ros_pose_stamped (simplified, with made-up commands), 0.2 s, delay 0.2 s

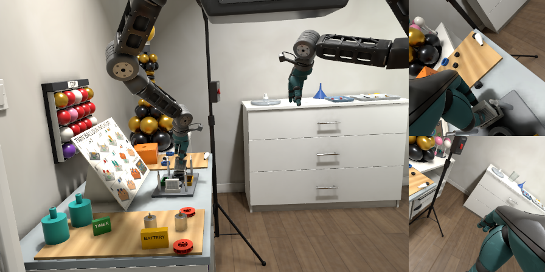R 370 -139 324, 0 0 -100, 100 -1 0, 96, tips 15 -12 123, 21 106 124, 4 106 125, -13 107 122. L 486 318 72, -19 18 -96, -98 -4 18, 0, tips 16 -37 124, 16 -59 125, 7 -45 62, -11 -43 56. Base. Camera -834 117 476, 97 7 -22, 6 -100 -6
right_pose: {position: {x: 0.3701, y: -0.1389, z: 0.3242}, orientation: {x: -0.710, y: -0.704, z: 0.000, w: 0.000}}
right_gripper: {position: 0.0960}
right_thumb: {thumb_x: 0.0149, thumb_y: -0.0120, thumb_z: 0.1231}
right_index: {index_x: 0.0211, index_y: 0.1056, index_z: 0.1242}
right_middle: {middle_x: 0.0039, middle_y: 0.1063, middle_z: 0.1253}
right_ring: {ring_x: -0.0125, ring_y: 0.1067, ring_z: 0.1216}
left_pose: {position: {x: 0.4858, y: 0.3184, z: 0.0715}, orientation: {x: -0.708, y: 0.694, z: 0.132, w: 0.001}}
left_gripper: {position: 0.0000}
left_thumb: {thumb_x: 0.0157, thumb_y: -0.0373, thumb_z: 0.1238}
left_index: {index_x: 0.0162, index_y: -0.0587, index_z: 0.1253}
left_middle: {middle_x: 0.0067, middle_y: -0.0454, middle_z: 0.0624}
left_ring: {ring_x: -0.0107, ring_y: -0.0427, ring_z: 0.0557}
base: {forward: 0.0000, left: 0.0000, turn_left: 0.000}

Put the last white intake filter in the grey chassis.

right_pose: {position: {x: 0.3702, y: -0.1388, z: 0.3242}, orientation: {x: -0.710, y: -0.704, z: 0.000, w: 0.000}}
left_pose: {position: {x: 0.4868, y: 0.3166, z: 0.0687}, orientation: {x: -0.709, y: 0.697, z: 0.106, w: 0.023}}
left_thumb: {thumb_x: 0.0181, thumb_y: -0.0527, thumb_z: 0.1179}
left_index: {index_x: 0.0186, index_y: -0.0426, index_z: 0.1194}
left_middle: {middle_x: 0.0067, middle_y: -0.0454, middle_z: 0.0623}
left_ring: {ring_x: -0.0102, ring_y: -0.0423, ring_z: 0.0561}
